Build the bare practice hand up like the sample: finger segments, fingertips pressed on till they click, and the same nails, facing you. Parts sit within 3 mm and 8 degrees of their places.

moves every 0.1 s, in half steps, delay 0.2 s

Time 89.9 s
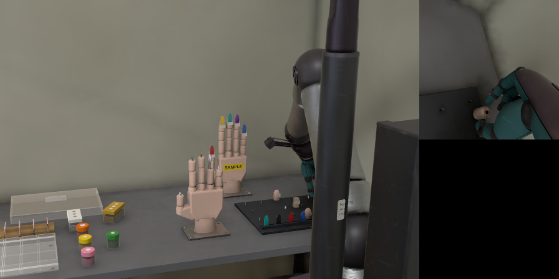C515 R578646639515599492546500589016t515525625i515569625m507543574r490540566l478539559e557544545

hold
hold
Rt500506500i500496500
hold
Ri500495500
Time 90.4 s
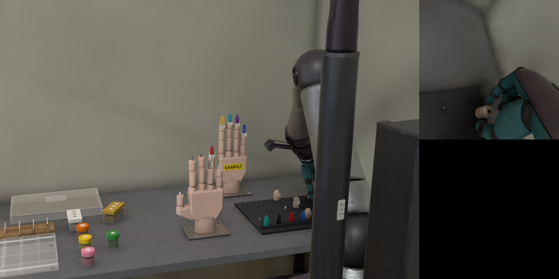C515 R578646639515599492546500589014t515526625i515568625m507543574r490540566l478539559e557544545

Rt500505500i500495500
Rt500505500i500495500
Rt500505500i501495500
Rt500503499i500497499
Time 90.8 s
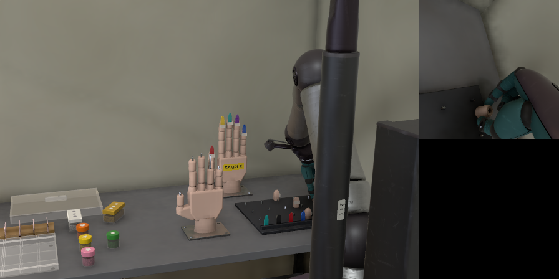C515 R578646639515599492546500589006t515532625i515563626m507543574r490540566l478539559e557544545

Rt501506498i501493498m500500498r500500498l501501499
Rt501509497i501491497m500500497r500500497l501501497
Ri501492497
R500496500t501510497i501491497m500500497r500500497
